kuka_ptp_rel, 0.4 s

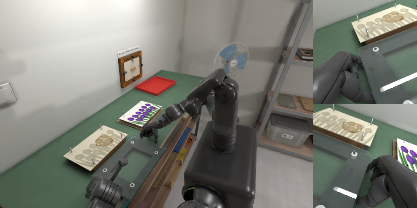R joints 88 68 -82 141 54 -65 87, 404 -151 17, 0 37 -93, 100 0 -1, 46, tips 12 5 124, 13 88 125, 6 44 73, -10 40 65, -22 39 59. L joints 92 70 -87 141 54 -61 87, 405 159 16, 0 -38 -93, -100 -1 0, 45, tips 12 -7 124, 14 -90 126, 6 -44 72, -10 -40 65, -21 -39 59. Torso joints 195. Base. Camera 45 434 652, 41 -77 -50, -88 -47 1

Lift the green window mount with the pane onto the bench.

R: PTP_REL {A1 -0.13, A2 0.26, A3 -0.03, A4 -0.12, A5 -0.01, A6 0.30, A7 -0.29}
R: GRIP(42.3)
R: SET_thumb({thumb_x 0.2, thumb_y 3.1, thumb_z -0.2})
R: SET_index({index_x -0.5, index_y -2.4, index_z -0.1})
R: SET_middle({middle_x 0.0, middle_y 0.0, middle_z -1.2})
R: SET_ring({ring_x 0.0, ring_y 0.0, ring_z -0.9})
L: PTP_REL {A1 -0.06, A2 0.41, A3 0.00, A4 -0.10, A5 0.16, A6 0.33, A7 -0.45}
L: GRIP(41.6)
L: SET_thumb({thumb_x -0.3, thumb_y -2.4, thumb_z -0.6})
L: SET_index({index_x -0.3, index_y 3.4, index_z -0.2})
L: SET_ring({ring_x 0.1, ring_y 0.1, ring_z -1.2})
